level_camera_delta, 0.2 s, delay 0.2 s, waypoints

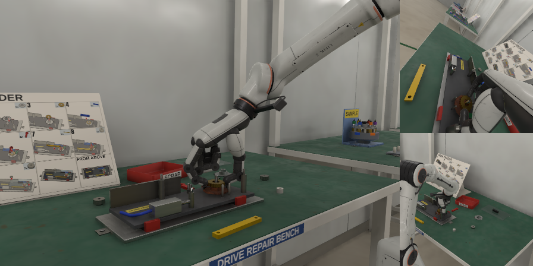R 38 221 765, 0 100 0, -98 0 -22, 20, tips 23 37 155, 24 96 156, 9 61 97, -13 57 86, -30 57 78. Camera 259, 0 12 99, 100 0 0

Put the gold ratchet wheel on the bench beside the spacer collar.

R500460500500500500486t501510497i501491497m500502493r499503494l499502495
